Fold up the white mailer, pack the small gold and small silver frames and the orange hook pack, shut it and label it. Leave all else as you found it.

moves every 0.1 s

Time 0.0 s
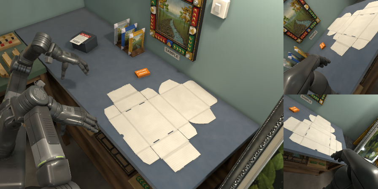C545 R440683391499600501595501530096t515488623i521606624m504606625r487607622l472604602e444662315 L416699486500600500405500470096t515512623i521394624m504394625r487393622l472396602e341702508

R499499499 L499499499
R500500499
L500500499
Re501498499 Le497497500
hold
Re500493497 Le492492499
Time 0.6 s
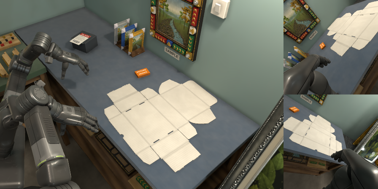C545 R440683392499600500595501530096t515488623i521606624m504606625r487607622l472604602e444661314 L416699486500600500405500470096t515512623i521394624m504394625r487393622l472396602e340702508

Re500494497 Le491492499
R500500499e499490496 Le489489498
Re500491496 Le489489498
Re499489495 L500500499e487487498
Re499488495 Le486485497
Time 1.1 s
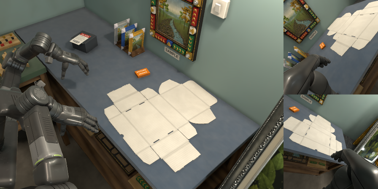C545 R440683392499600500595501530096t515488623i521606624m504606625r487607622l472604602e443656312 L416699486500600500405500470096t515512623i521394624m504394625r487393622l472396602e335697507

Re498487495 Le486484497
Re498486495 Le486482497
Re498485495 Le485481497
Re497484495 Le485478496
Re496484495 Le485477496
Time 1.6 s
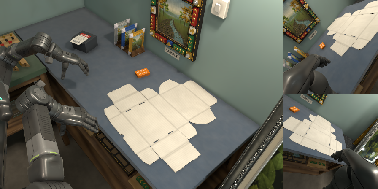C545 R440683392499600500595501530096t515488623i521606624m504606625r487607622l472604602e442649310 L416699486500600500405500470096t515512623i521394624m504394625r487393622l472396602e328688505

Re497486496 Le488480497
Re497486497 Le489480497
Re497485497 Le489479497
Re497484497 Le489477497
Re496483497 Le489475497
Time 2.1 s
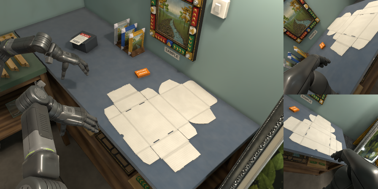C545 R440683392499600500595501530096t515488623i521606624m504606625r487607622l472604602e440642308 L416699486500600500405500470096t515512623i521394624m504394625r487393622l472396602e323678504

Re496483497 Le490474497
Re496483498 Le491474497
Re496484498 Le492474497
Re496484499 Le493475498
R499499498e496485499 Le494477498
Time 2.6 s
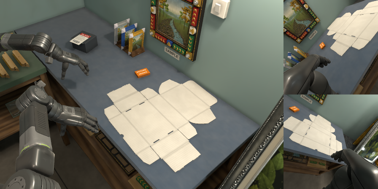C545 R440684392499600500595501530096t515488623i521606624m504606625r487607622l472604602e438634307 L416700486500600500405500470096t515512623i521394624m504394625r487393622l472396602e319665502

Re497486499 Le495479498
Re497487500 Le496478498
R499498499e497487501 L499498499e496478498
Re498487500 Le497479499
Re497487501 Le498478499
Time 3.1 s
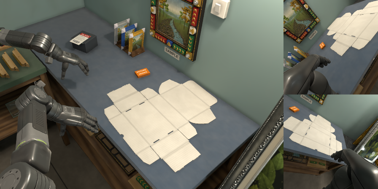C545 R440683391499600500595501530096t515488623i521606624m504606625r487607622l472604602e436627307 L416700487500600500405500470096t515512623i521394624m504394625r487393622l472396602e317655502

Re498487501 L499498498e499479499
Re498488501 Le500479499
Re498488501 Le500480499
Re499489501 Le501480499
R500498499e499488501 Le502479499
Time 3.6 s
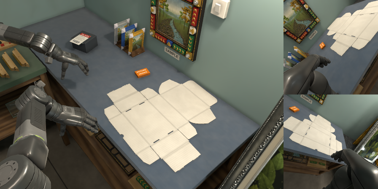C545 R440683391499600500595501530096t515488623i521606624m504606625r487607622l472604602e435622307 L416699486500600500405500470096t515512623i521394624m504394625r487393622l472396602e317645501

Re498486502 Le502477499
Re499488502 L500498499e503478500
Re499490502 Le502483499
R499498499e499492502 Le502487499
Re500494501 Le502489500
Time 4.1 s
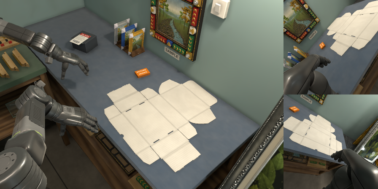C545 R440683391499600500596501530096t515488623i521606624m504606625r487607622l472604602e435616308 L416700486500600500405500470096t515512623i521394624m504394625r487393622l472396602e318635501

L499497499
Re500495501 Le500492500
hold
hold
hold
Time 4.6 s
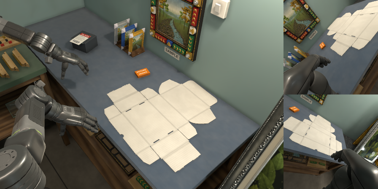C545 R440683391499600500596501530096t515488623i521606624m504606625r487607622l472604602e435615309 L416700486500600500405500470096t515512623i521394624m504394625r487393622l472396602e319632501

hold
hold
B501499502
B506492510
B513482523
R502499497 L502498497 B522470538
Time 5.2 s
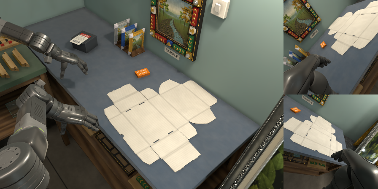C545 R441683393500600500595500532096t515488623i521606624m504606625r487607622l472604602e439615309 L414699487500600499406500467096t515512623i521394624m504394625r487393622l472396602e318632498

B530461550
B536454558
B539451563
B540450565
B537454560
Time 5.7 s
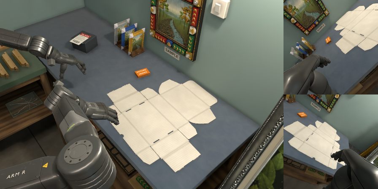C545 R459683398499600500586501551096t515488623i521606624m504606625r487607622l472604602e473615316 L414699484500600500414500449096t515512623i521394624m504394625r487393622l472396602e316632476

B533458554
B525467543
B518476531
B509489515
hold
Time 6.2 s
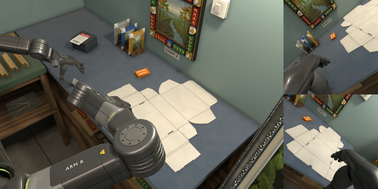C545 R470683404499600500578501563096t515488623i521606624m504606625r487607622l472604602e495615326 L413699484500600500422500437096t515512623i521394624m504394625r487393622l472396602e316633461

hold
hold
hold
hold
hold
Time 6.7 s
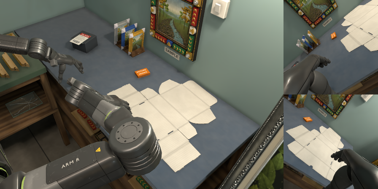C545 R469683405499600500578501563096t515488623i521606624m504606625r487607622l472604602e495615326 L412699485500600500422500437096t515512623i521394624m504394625r487393622l472396602e316632462

hold
hold
R499499499
R499499499500500501500
R497501499501501504500
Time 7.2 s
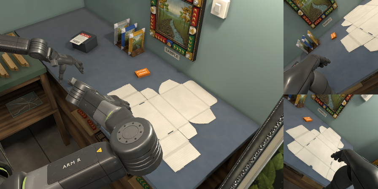C545 R469683405499600500578501563096t515488623i521606624m504606625r487607622l472604602e495615326 L412699484500600500422500437096t515512623i521394624m504394625r487393622l472396602e317632462

R492504501502503508500
R485507504503506514500
R477509507503508520500e502512503
R471510510504511526500e502516504
R465509513505514532500e503521503
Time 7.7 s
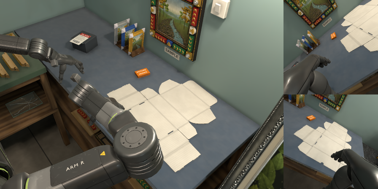C545 R462686407479598504581515556096t515488623i521606624m504606625r487607622l472604602e496620326 L412699484500600500422500437096t515512623i521394624m504394625r487393622l472396602e316633462

R460506515505518538500e503526503
R458500518504522544500e503530502
R457493522503526549500e503532500
R460486527501530554500e502536500
R467478531499534559500e500539499
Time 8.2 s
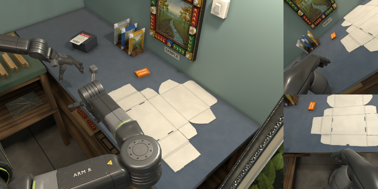C545 R441686418427562528568566532096t515488623i521606624m504606625r487607622l472604602e497634327 L412699484500600500422500437096t515512623i521394624m504394625r487393622l472396602e316632462

R478471535496537564500e499544497
R494464538493540569500e497545494
R514464541490542574500e495548493
R536468541487544577500
R559479538485545581500
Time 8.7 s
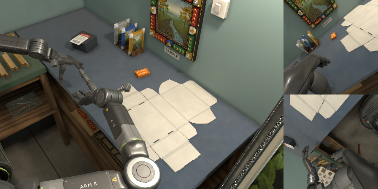C545 R437668438438482576478597504096t515488623i521606624m504606625r487607622l472604602e496655325 L412699484500600500422500437096t515512623i521394624m504394625r487393622l472396602e317633462

R581493532483546586500
R598512523485547588500
R602524514490546583500
R592525506497544569500
R578515500503541552500
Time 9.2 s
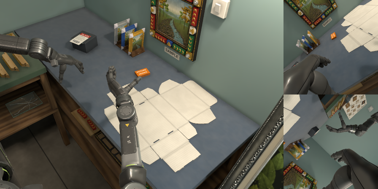C545 R487672451549492587413496549096t515488623i521606624m504606625r487607622l472604602e488677320 L412699484500600500422500437096t515512623i521394624m504394625r487393622l472396602e316633462

R570502495507540539500
R572491488509539532500e483517513
R579487478509540531500e488508514
R586489466508541533500e493501515
R587498456506541536500e495499515
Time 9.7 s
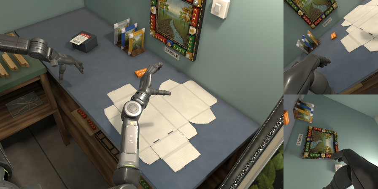C545 R525673442587527541476451584096t515488623i521606624m504606625r487607622l472604602e481684325 L412699484500600500422500437096t515512623i521394624m504394625r487393622l472396602e317632462

R577507450504538538500e497496515
R562515449503534539500e498494514
R544521451502529539500e499493513
R528526456502525539500e499494512
R514527461501520538500e499494511
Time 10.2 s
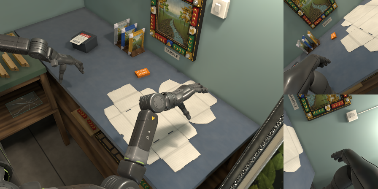C545 R550682420568574503547454576096t515488623i521606624m504606625r487607622l472604602e481682330 L412699484500600500422500437096t515512623i521394624m504394625r487393622l472396602e316632462

R503526468501516535500e499494511
R495522473500513533500e499494509
R489519479500510530500e499495508
R486515483500507526500e500496507
R485512487500504522500e499497505
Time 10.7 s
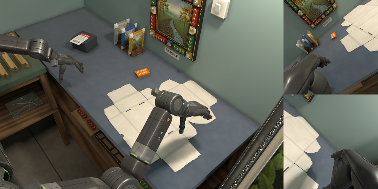C545 R546695406514599493580493560096t515488623i521606624m504606625r487607622l472604602e480680334 L412699484500600500422500437096t515512623i521394624m504394625r487393622l472396602e316633462

R487508490501503518500
R489505492501502514500
R492503494500501510500
R495502496500501506500
hold
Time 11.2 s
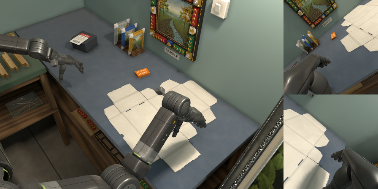C545 R540699403492599494581510557096t515488623i521606624m504606625r487607622l472604602e480679335 L412699484500600500422500437096t515512623i521394624m504394625r487393622l472396602e316632462

R499499499
hold
hold
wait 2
R500498498
R500498497
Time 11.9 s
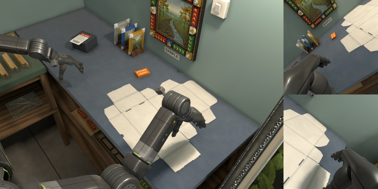C545 R540699403491599494582510557096t515488623i521606624m504606625r487607622l472604602e480679335 L412699484500600500422500437096t515512623i521394624m504394625r487393622l472396602e316632462

hold
hold
hold
R501511499e502502494 L525504500500501501500
R501523499500499500500e502505490 L550509501499501502500
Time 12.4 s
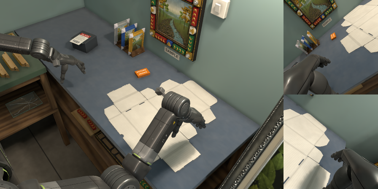C545 R540700403492599494582510557096t515488623i521606624m504606625r487607622l472604602e480679335 L417700485499600499422499438096t515512623i521394624m504394625r487393622l472396602e319632463

R502532499 L568512501498502502500
R503532499 L569512501498502502500
R501528500 L567512501499502502500
R499525499 L565512501499502502500e572503501
R499522499 L566511502499502502500e573507495
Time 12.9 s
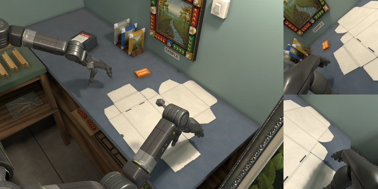C545 R541715403491599494581511558096t515488623i521606624m504606625r487607622l472604602e479683332 L449707486495600496420493440096t515512623i521394624m504394625r487393622l472396602e354631469

R500520499 L566511502e572510489
R501518499 L568512502499502501500e573515482
R501515499 L565513502499502501500
R500513499 L553520502
R499511499 L537527501500501501500
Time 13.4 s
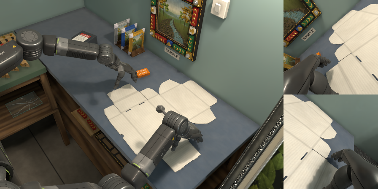C545 R541723403491599494581511557096t515488623i521606624m504606625r487607622l472604602e477685331 L479715486492599494419490443096t515512623i521394624m504394625r487393622l472396602e387638460

R499509499 L518531502
R499508499 L507529502
R499508500 L500525502
R499507500 L498520500
L498512500
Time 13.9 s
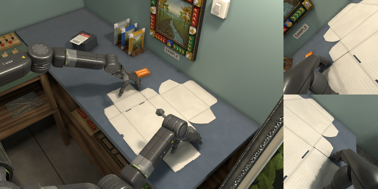C545 R541728403491599494581510557096t515488623i521606624m504606625r487607622l472604602e476686331 L482727487492599494418490443096t515512623i521394624m504394625r487393622l472396602e395649454

R499501499 L499504499
hold
hold
L498502499
R495500496 L493502495m500498500
R486500489 L483502488
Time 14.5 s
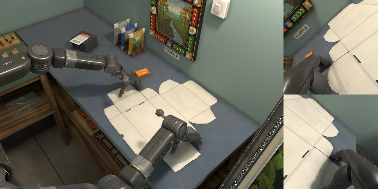C545 R541728403492599494581510558096t515488623i521606624m504607625r487607622l472604602e476687331 L482727487493600495418491443096t515512623i521394624m504394625r487393622l472396602e395650454

R477500482e495520475 L474502481499499501500m501499501e475483518
R473500478 L469501477
R473499477500499501500m500498501 L469501476m501505502
R474499478 L470501476m500507502
R474500478m500498501 L470501477m500507502
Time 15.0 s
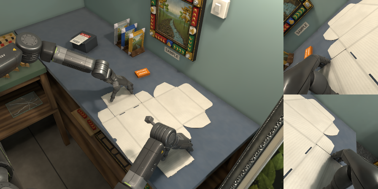C545 R530728394492600495581510558096t515488623i521606624m504607625r487607622l472604602e472696319 L471727478493600495419492442096t515512623i521393624m504390625r487393622l472396602e383642462

R474500479m500498500 L470502477499499502500
R475500479499499500500m500497500 L470502477i500501500m500507501e479493508
R475500479 L470502476m500507501e480494507
R476500480499499501500 L471502478m500508501e481495506
R479500483 L475502481
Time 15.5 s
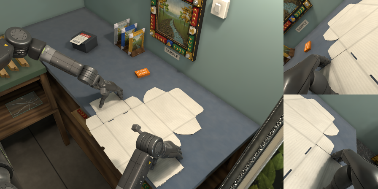C545 R518728384492600494580510559096t515488623i521606624m504606625r487607622l472604602e466703308 L458727468493600495419492442096t515512623i521395624m504393625r487393622l472396602e372639466

R484500486 L479502485499499502500i500501501
R488500490 L484502488i500499500
R492500493 L488502491
R496500496
hold
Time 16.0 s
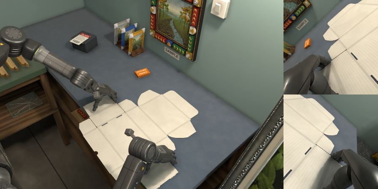C545 R513728380492599494580510559096t515488623i521606624m504607625r487607622l472604602e464705303 L452727463493600495420491441096t515512623i521394624m504394625r487393622l472396602e368639467

Lm499504501
R499500499m500498501
R497498501 L497499498
R488486512500499500500 L499481500
R475474525501497499500 L503460502e497478501
R460475534502495498500 L514445505500500499500m500499500e500471500
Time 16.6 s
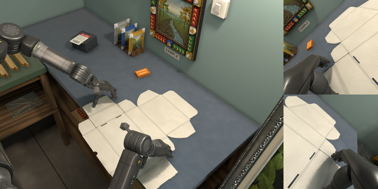C545 R507722386493600494579509561096t515488623i521606624m504605626r487607622l472604602e464705307 L453719463492599494420490441096t515512623i521394624m503398626r487393622l472396602e367636467

R449488535503494497500m500501499 L522446506m501496499e509473497
R444498534503493497500e486505514 L532451507501500498500e518478494
R444499533504493497500e493500510 L538454507
R444501533504492497500m500501500e503496509 L541458507502500498500
R444502533504492497500e507494512 L541458508502500498500
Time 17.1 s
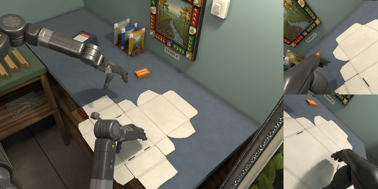C545 R484721401498600498572503569096t515488623i521606624m504606625r487607622l472604602e460706314 L467699467494600495420493441096t515512623i521394624m504394625r487393622l472396602e375625464

R447504530503493497500e501496516 L540457508502500497500
R453508526503494498500e490501516 L540457508502500497500
R468516517502496499500e486505508 L540458508502500498500
R484522508502498499500 L541458508502500498500
R495518499505500494500 L541458508502500497500
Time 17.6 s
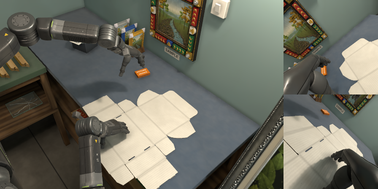C545 R466728413503600502566496575096t515488623i521606624m504607625r487607622l472604602e457706319 L489677472498600498419497441096t515512623i521394624m504394625r487393622l472396602e390620457

R498508496509500488500 L538461506502500497500
R497502495512500485500 L524473504
R496502496513499484500 L510487501
R496502496513500483500e486510477
R496502496512500483500e485509478
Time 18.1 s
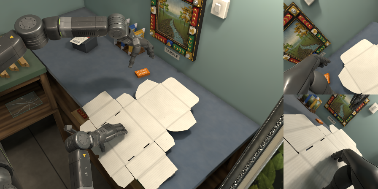C545 R465729412527594521562467571096t516487623i521606624m504607625r487607622l472604602e453710309 L498668473500600499419500441096t515512623i521394624m504394625r487393622l472396602e399619450

R496502496512500483500
R497502496512500484500
R498502497509500489500t499501500
hold
Rt499500500
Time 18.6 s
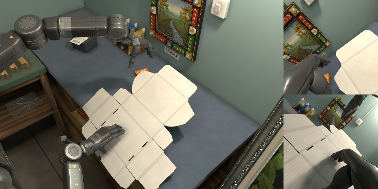C545 R464730411542584533554447566096t515488623i521606624m504607625r487607622l472604602e448713302 L497668474500600500419500441096t515512623i521394624m504394625r487393622l472396602e399619450

hold
L500499499
L502506500500500501500
L506520503499500502500
L509532506498500503500
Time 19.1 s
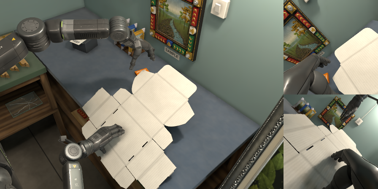C545 R464730411543584533554447566096t515488623i521606624m504607625r487607622l472604602e448713302 L499673474498600499419498441096t515512623i521394624m504394625r487393622l472396602e401621449

L511538508498500503500
L510538507498500503500
L507538504498500503500
L503538501498500503500
L499538499499500503500
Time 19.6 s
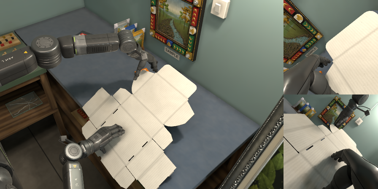C545 R464730411543584533554447566096t515488623i521606624m504607625r487607622l472604602e448713303 L502690477493600495419492441096t515512623i521394624m504394625r487393622l472396602e410634442

R500499499499500501500 L494531495499500502500e499512501
R500499500498500502500 L485515490
R501499501497500504500 L480500486
R502498502494500508500 L481491487
R503498502491500512500 L486491488i500503501
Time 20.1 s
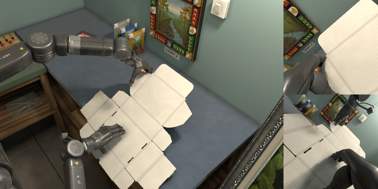C545 R465730412536589527558456568096t514486622i521606624m504606625r487607622l472604602e448713304 L496696473492600494420490441096t515512623i521392623m504394625r487393622l472396602e404633449

R504499502489500514500 L490491490
R504500502489500514500t500502501 L491492491i501504501
R504500502489500514500e511493520 L490493491i501503501
R504501502488500514500 L489493491
R504502502488500515500t501501501 L488494490i501502501
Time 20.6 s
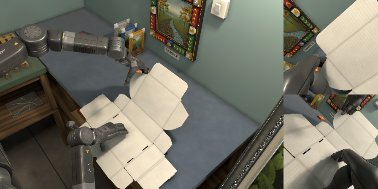C545 R465729412515598511565481574096t514488623i521606624m504606625r487607622l472604602e452710313 L491693469492599494420490441096t515512623i521394624m504394625r487393622l472396602e398629453

R504503502488500515500 L486494489
R503503501489500514500m499502501 L483493486e485488509
R502503500491500511500 L481490487500503500500e481486510
R501503499494500507500 L482488493500512500500i500501500e478489511
L483487499500520500500
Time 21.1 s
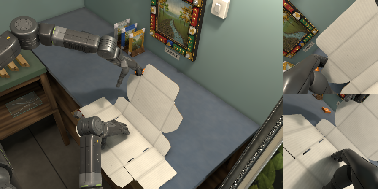C545 R466729413500600500566501575096t515489623i521606624m504606625r487607622l472604602e455707320 L483690464491599495415490449096t515512623i522395624m504394625r487393622l472396602e390624458

Rt500499500 L483488502500524500500
Rm500502501 L482489501500525499500
Rm500503501 L481490500500525499500i500503501
L481492498500525499500
L481494498500525498500i499505501
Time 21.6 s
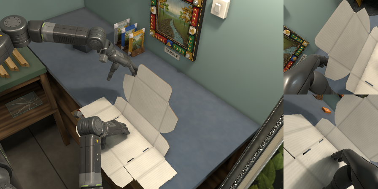C545 R466728413500600500566500575096t515488623i521606624m504606626r487607622l472604602e455707320 L475685465491600499401491487096t515512623i521395624m504394625r487393622l472396602e378626463

L481496497500526498500i499506502
L481497497500526497500i500506502
L482498496500525498500i500506502e482507505
L484500496500525498500i500506501
Rm500503500 L486502495500525498500
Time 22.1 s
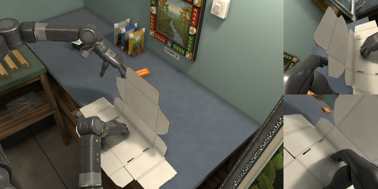C545 R466728413500600500566500575096t515488623i521606624m504606626r487607622l472604602e455707320 L466684464496600501404496528096t515512623i520403626m504394625r487393622l472396602e369630466

L486504495499525498500i501502500
L487505495499525499500
L488507494499526499500
L490509493499526499500i501501501
L491510492499525498500i501502501
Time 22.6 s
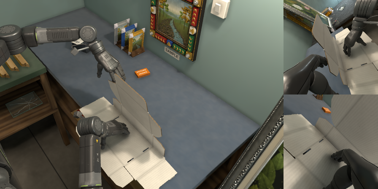C545 R466729413500600500566500575096t515488623i521606624m504606625r487607622l472604602e455707320 L461687462499600501420499561096t515512623i521403626m504394625r487393622l472396602e368637467

Rm499503500 L493508493499522498500
L496505496500513499500
Li500501500
L500500499500501501500i501500500
Rm500503500 Li500499500
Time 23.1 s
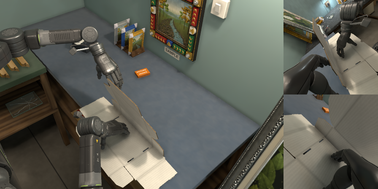C545 R466729413500600500566500575096t515488623i521606624m504607625r487607622l472604602e455707320 L459690460500600500434500575096t515512623i521404627m504394625r487393622l472396602e370640466

hold
hold
hold
L501499499i501498499
L502499498e501496500
hold
